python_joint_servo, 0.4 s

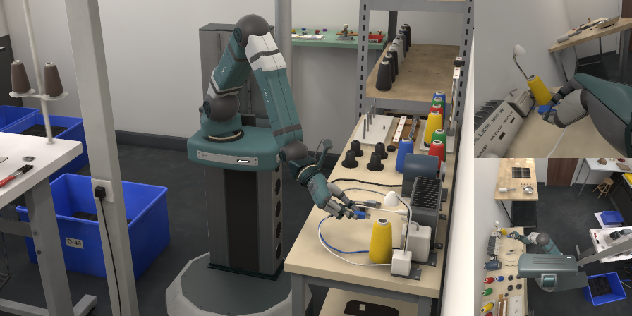R joints -51 31 120 -36 75, 426 507 854, -4 87 -49, 100 0 -7, 5, tips 15 31 124, 16 58 126, 7 44 65. Torso joints 490. Base. Camera 1762 750 1612, -84 -35 -41, -37 93 -4
arm.servo_j([-0.887, 0.548, 2.094, -0.625, 1.307])
arm.gripper.move(0.005)
arm.move_thumb(0.015, 0.031, 0.124)
arm.move_index(0.016, 0.058, 0.126)
arm.move_middle(0.007, 0.044, 0.065)
torso.move(0.490)
base.move(0.000, 0.000, 0.000)

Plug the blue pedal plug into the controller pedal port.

arm.servo_j([-0.856, 0.561, 2.040, -0.585, 1.305])
arm.gripper.move(0.000)
arm.move_thumb(0.016, 0.042, 0.121)
arm.move_index(0.018, 0.046, 0.122)
arm.move_middle(0.007, 0.045, 0.063)
